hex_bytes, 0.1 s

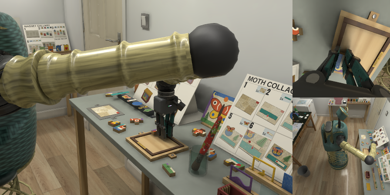R 78 515 1087, 0 100 1, -85 0 -53, 18. Camera 1355, 0 33 95, 100 -1 0

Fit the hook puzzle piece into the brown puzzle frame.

7FA8007C4800800800E53
